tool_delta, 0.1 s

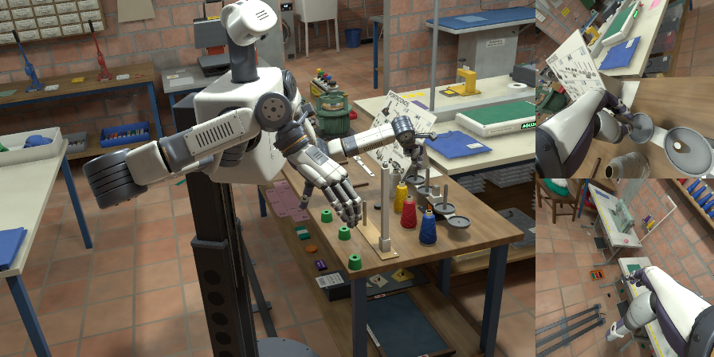R 72 501 860, 0 100 0, 82 0 -57, 96, tips 15 -12 123, 21 106 124, 4 106 125, -13 107 122, -28 104 102. L 487 857 1753, 3 100 3, -53 4 -85, 4, tips 15 -36 124, 24 -55 126, 6 -54 125, -10 -43 56, -22 -42 51. Base. Camera 976, -4 44 90, 100 10 0

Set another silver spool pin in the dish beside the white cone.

R500499500t500500500 L495504501500501500496t502488496i498507498m500505498r500500500l501501500 B500500500
